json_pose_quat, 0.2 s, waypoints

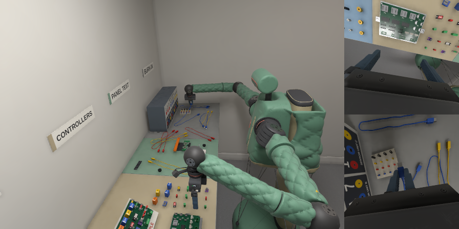R 672 -721 138, 0 -43 -91, -100 -1 0, 15. L 456 699 256, 0 0 -100, 0 -100 0, 110. Base. Camera 341 1438 987, 23 -89 -40, -97 -20 -10
{"right": {"position": [0.672, -0.721, 0.138], "rotation": [0.155, 0.693, -0.687, 0.153], "gripper": 0.015}, "left": {"position": [0.456, 0.699, 0.256], "rotation": [0.000, -1.000, -0.001, 0.001], "gripper": 0.110}, "base": [0.000, 0.000, 0.000]}

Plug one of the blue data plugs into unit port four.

{"right": {"position": [0.681, -0.715, 0.152], "rotation": [0.142, 0.750, -0.625, 0.165], "gripper": 0.000}, "left": {"position": [0.456, 0.698, 0.256]}}
